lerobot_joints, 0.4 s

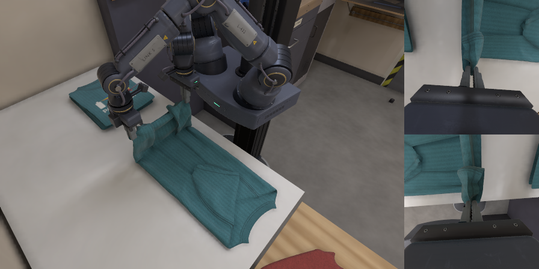R joints -45 35 -2 122 -21 39 52, 293 1 165, 0 1 -100, 17 -98 -1, 3. L joints -41 59 -39 78 16 58 17, 542 46 164, 0 0 -100, -17 98 0, 7. Torso joints 572. Base. Camera 664 603 756, -40 -53 -75, -80 60 0
{"right_j1.pos": -44.8, "right_j2.pos": 34.5, "right_j3.pos": -2.0, "right_j4.pos": 122.1, "right_j5.pos": -21.4, "right_j6.pos": 39.2, "right_j7.pos": 51.5, "right_grip.pos": 3, "left_j1.pos": -41.4, "left_j2.pos": 58.5, "left_j3.pos": -39.3, "left_j4.pos": 77.7, "left_j5.pos": 16.1, "left_j6.pos": 57.9, "left_j7.pos": 17.0, "left_grip.pos": 6, "t1.pos": 571.5, "forward.pos": 0.0, "left.pos": 0.0, "turn_left.pos": 0.0}

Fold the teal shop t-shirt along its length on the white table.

{"right_j1.pos": -44.8, "right_j2.pos": 34.6, "right_j3.pos": -2.0, "right_j4.pos": 122.0, "right_j5.pos": -21.4, "right_j6.pos": 39.3, "right_j7.pos": 51.5, "right_grip.pos": 1, "left_j1.pos": -41.3, "left_j2.pos": 58.5, "left_j3.pos": -39.2, "left_j4.pos": 77.6, "left_j5.pos": 16.2, "left_j6.pos": 57.9, "left_j7.pos": 17.1, "left_grip.pos": 7, "t1.pos": 571.6, "forward.pos": -15.5, "left.pos": 93.8, "turn_left.pos": 0.1}
